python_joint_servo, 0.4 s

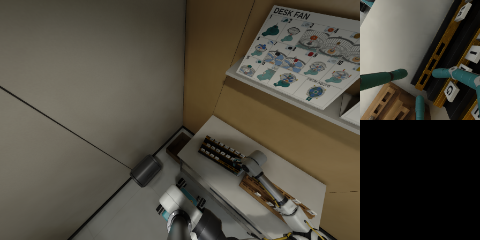R joints 72 48 -82 124 77 -92 69, 480 -152 135, 0 1 -100, 99 10 0, 49, tips 0 -31 199, 26 15 200, -27 16 199. Torso joints 434. Base. Camera 35 40 1127, 41 38 -83, 67 -74 0
arm.servo_j([1.260, 0.843, -1.425, 2.172, 1.339, -1.606, 1.206])
arm.gripper.move(0.049)
arm.move_thumb(0.000, -0.031, 0.199)
arm.move_index(0.026, 0.015, 0.200)
arm.move_middle(-0.027, 0.016, 0.199)
torso.move(0.434)
base.move(0.000, 0.000, 0.000)

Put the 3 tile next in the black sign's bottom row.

arm.servo_j([1.228, 1.133, -1.394, 2.178, 1.364, -1.543, 0.968])
arm.gripper.move(0.050)
arm.move_index(0.027, 0.015, 0.200)
arm.move_middle(-0.026, 0.016, 0.200)
